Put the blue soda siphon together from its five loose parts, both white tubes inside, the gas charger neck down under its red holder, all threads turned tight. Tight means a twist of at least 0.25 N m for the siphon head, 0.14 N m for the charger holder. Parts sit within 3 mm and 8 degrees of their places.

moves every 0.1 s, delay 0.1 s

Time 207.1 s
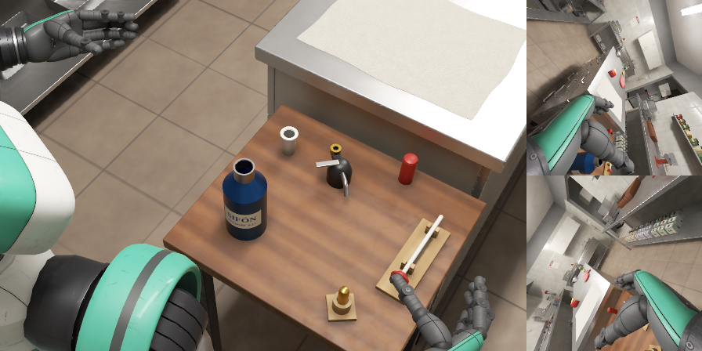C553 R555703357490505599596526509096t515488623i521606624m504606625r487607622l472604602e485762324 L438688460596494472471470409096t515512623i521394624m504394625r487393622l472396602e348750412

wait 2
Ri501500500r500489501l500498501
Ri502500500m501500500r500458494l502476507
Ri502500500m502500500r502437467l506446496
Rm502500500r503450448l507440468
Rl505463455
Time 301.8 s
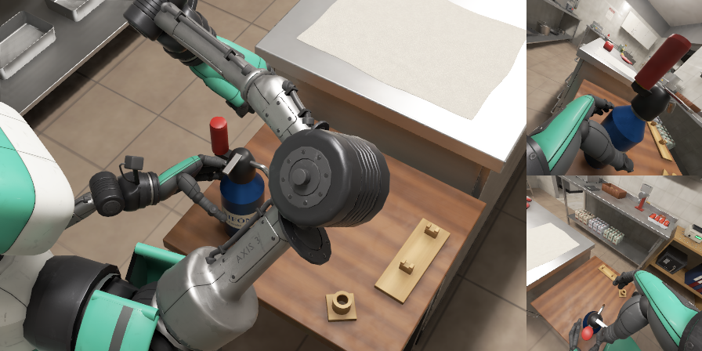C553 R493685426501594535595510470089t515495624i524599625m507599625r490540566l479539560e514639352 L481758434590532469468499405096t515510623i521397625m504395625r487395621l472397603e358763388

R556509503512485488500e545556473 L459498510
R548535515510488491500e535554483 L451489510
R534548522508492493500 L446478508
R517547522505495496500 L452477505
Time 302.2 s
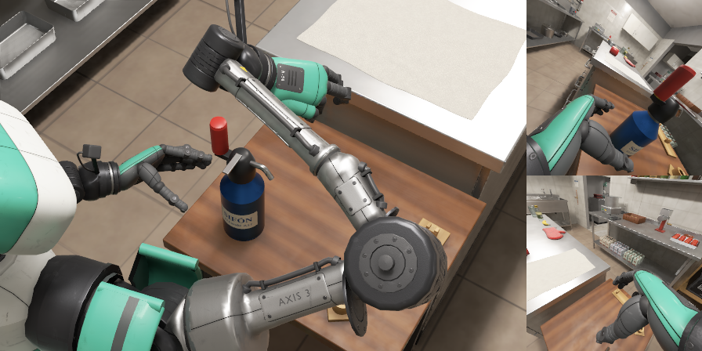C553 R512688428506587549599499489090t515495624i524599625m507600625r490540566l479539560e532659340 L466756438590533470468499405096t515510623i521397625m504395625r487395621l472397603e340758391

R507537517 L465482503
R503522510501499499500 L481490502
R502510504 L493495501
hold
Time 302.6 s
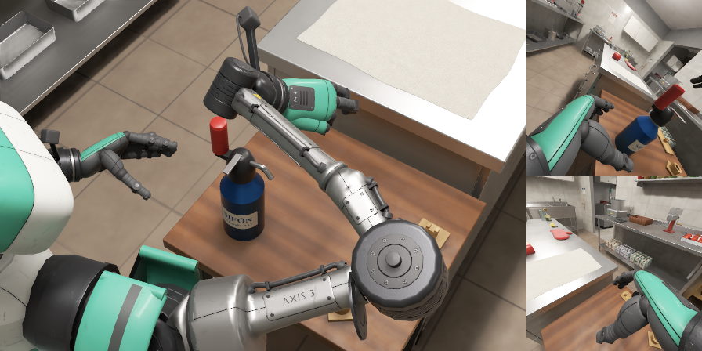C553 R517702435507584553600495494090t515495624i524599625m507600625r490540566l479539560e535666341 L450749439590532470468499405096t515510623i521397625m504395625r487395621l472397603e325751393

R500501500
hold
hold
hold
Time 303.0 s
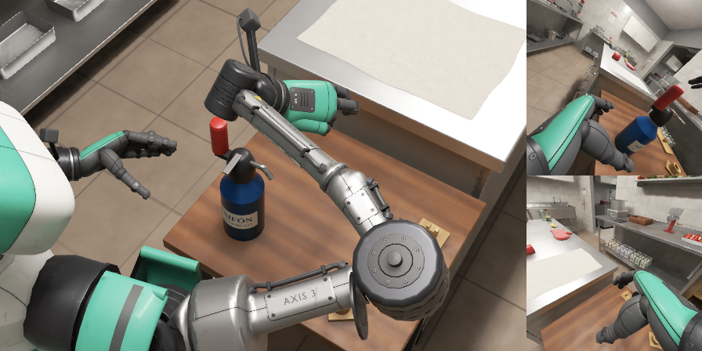C553 R517703436507584553600495494090t515495624i524599625m507600625r490540566l479539560e535666341 L450748439590532469468499405096t515510623i521397625m504395625r487395621l472397603e325750393

hold
hold
hold
hold
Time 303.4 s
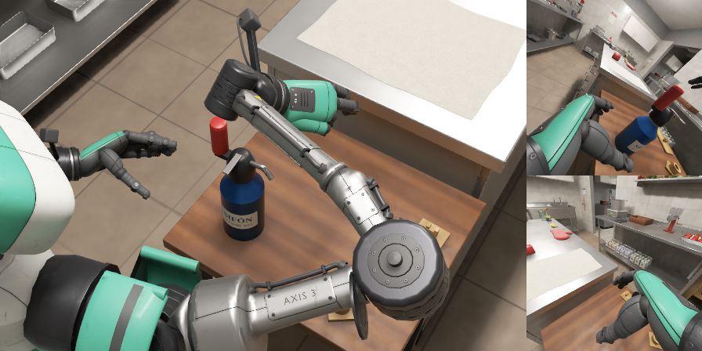C553 R517703436507584553600495494090t515495624i524599625m507600625r490540566l479539560e535666341 L450748439590532469468499405096t515510623i521397625m504395625r487395621l472397603e325750393

hold
hold
hold
hold
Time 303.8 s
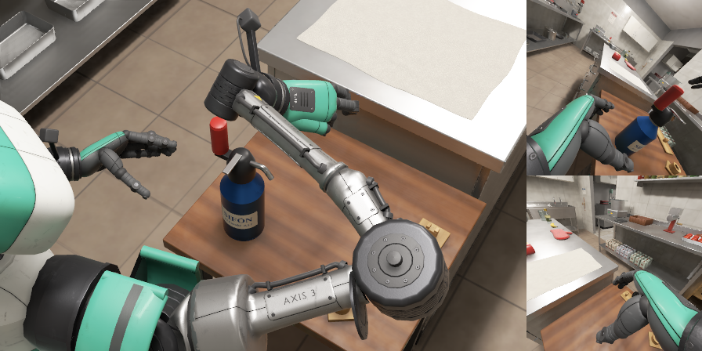C553 R517703436507584553600495494090t515495624i524599625m507600625r490540566l479539560e535666341 L450748439590532469468499405096t515510623i521397625m504395625r487395621l472397603e325750393

done
